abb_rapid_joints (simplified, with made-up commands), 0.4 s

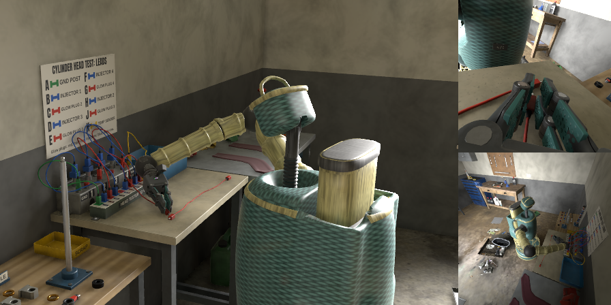R joints 121 35 54 105 3 -84 69, 539 -16 834, -81 48 -34, 51 86 0, 13. Torso joints 318. Base. Camera -654 1433 1561, 52 -81 -27, -84 -55 2
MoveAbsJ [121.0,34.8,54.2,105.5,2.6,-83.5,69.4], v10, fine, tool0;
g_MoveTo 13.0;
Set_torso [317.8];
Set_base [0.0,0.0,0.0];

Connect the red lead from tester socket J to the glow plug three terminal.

MoveAbsJ [124.7,36.0,55.9,106.2,1.7,-83.6,75.1], v150, fine, tool0;
g_MoveTo 0.1;
Set_torso [319.1];
